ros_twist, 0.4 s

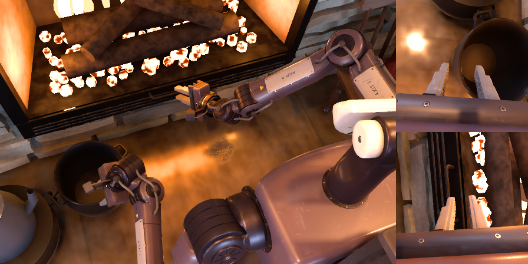R 619 110 312, 78 42 -47, 51 0 86, 20. L 392 423 253, 16 42 -89, 98 0 17, 40. Camera -69 365 1415, 43 -21 -88, -34 -94 6

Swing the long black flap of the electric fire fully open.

right_twist: {linear: {x: 0.000, y: 0.000, z: -0.069}, angular: {x: 0.00, y: 0.00, z: 0.00}}
right_gripper: {position: 0.020}
left_twist: {linear: {x: 0.001, y: -0.002, z: -0.070}, angular: {x: 0.00, y: 0.00, z: 0.00}}
left_gripper: {position: 0.040}
